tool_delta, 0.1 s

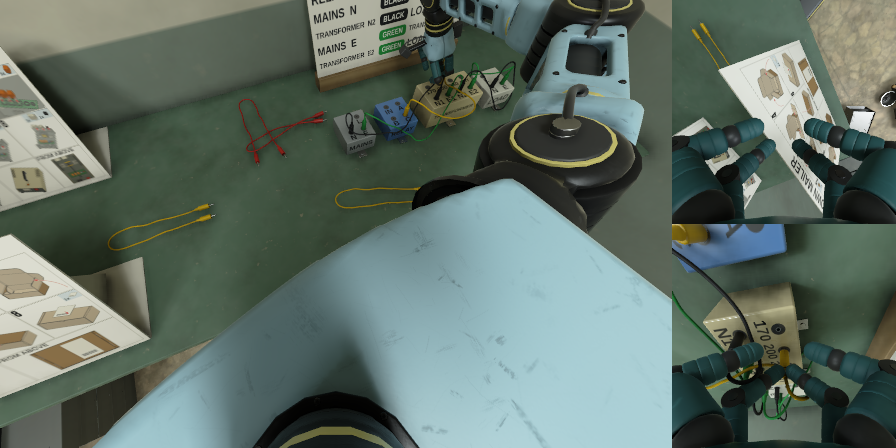R 275 486 643, 31 95 9, -22 -2 97, 33, tips 19 -24 109, 19 24 109, -19 9 128, -19 -7 128. L -515 265 42, 1 100 0, -13 0 -99, 32, tips 19 24 109, 19 -24 109, -19 -17 131, -19 17 131. Base. Head -40 68. Camera 592, 0 92 38, 100 0 0

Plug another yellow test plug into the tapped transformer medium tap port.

R503499513500501500500i500500500m500485493r500514494 L500498500500500500499t500500500i500500500m500500500r500500500 B500500500
